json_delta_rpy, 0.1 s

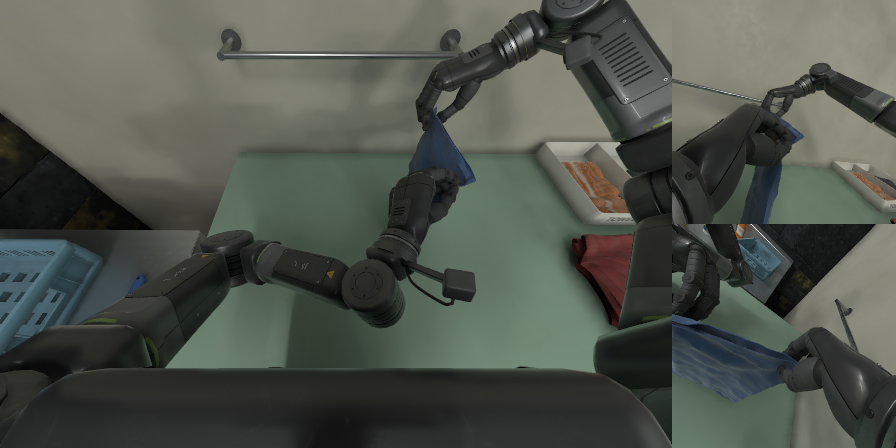R 505 -198 302, 1 15 -99, 4 99 15, 0, tips 15 46 121, 20 58 125, 4 55 125, -13 51 122, -28 53 109. L 335 -195 293, 48 -82 -31, -78 -23 -59, 0, tips 16 -47 122, 21 -59 126, 4 -53 124, -13 -51 121, -27 -53 110. Base. Head 0 54. Camera 83 -2 573, 55 0 -84, 0 -100 0

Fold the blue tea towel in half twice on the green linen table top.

{"right": {"position": {"x": -0.5, "y": 0.0, "z": -0.1}}}
